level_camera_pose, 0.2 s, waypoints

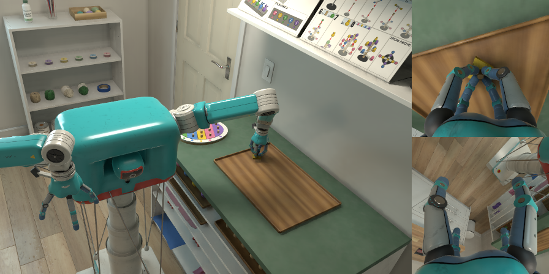R -315 772 715, 0 100 0, 87 0 49, 126, tips 0 -73 123, 72 0 123, 0 72 123, -72 0 123. L 352 1066 1432, 0 100 1, 48 -1 88, 11, tips 0 12 123, 12 0 124, 0 -12 123, -13 0 123. Base. Camera 1094, 5 57 82, 100 -9 0
R421693429500600500587500549126t500500500i500500500m500500500r500500500 L588766608500600501548499588011t500500500i500500500m500500500r500500500 B500500500

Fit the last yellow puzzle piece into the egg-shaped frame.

L588766608500600501548499588000t500496500i495500500m500504500r504500500
